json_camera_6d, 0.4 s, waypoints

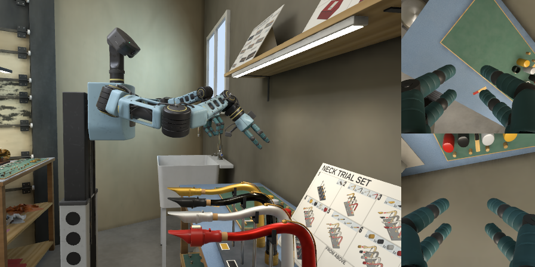R 244 34 1207, 67 74 0, 8 -7 99, 45, tips 19 -31 131, 19 31 131, -19 31 131, -19 -31 131. L 80 -3 1603, 26 97 0, 72 -19 -67, 29, tips 18 23 131, 19 -23 131, -19 -23 131, -19 23 131. Base. Camera 427, 1 -100 -7
{"right": {"position": [0.244, 0.034, 1.207], "rotation": [-0.739, 0.666, 0.103, 0.078, -0.068, 0.995], "gripper": 0.045, "thumb": [0.019, -0.031, 0.131], "index": [0.019, 0.031, 0.131], "middle": [-0.019, 0.031, 0.131], "ring": [-0.019, -0.031, 0.131]}, "left": {"position": [0.080, -0.003, 1.603], "rotation": [0.650, -0.171, 0.741, 0.716, -0.190, -0.672], "gripper": 0.029, "thumb": [0.018, 0.023, 0.131], "index": [0.019, -0.023, 0.131], "middle": [-0.019, -0.023, 0.131], "ring": [-0.019, 0.023, 0.131]}, "base": [0.000, 0.000, 0.000]}

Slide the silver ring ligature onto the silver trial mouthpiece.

{"right": {"position": [0.240, 0.051, 1.205], "rotation": [-0.739, 0.666, 0.102, 0.077, -0.067, 0.995], "gripper": 0.045, "thumb": [0.018, -0.031, 0.130], "index": [0.019, 0.031, 0.131], "middle": [-0.019, 0.030, 0.131], "ring": [-0.019, -0.031, 0.131]}, "left": {"position": [0.079, -0.003, 1.605], "rotation": [0.649, -0.170, 0.741, 0.716, -0.190, -0.671], "gripper": 0.029, "thumb": [0.018, 0.023, 0.131], "index": [0.019, -0.023, 0.131], "middle": [-0.019, -0.024, 0.131], "ring": [-0.019, 0.023, 0.131]}, "base": [0.000, 0.000, 0.000]}
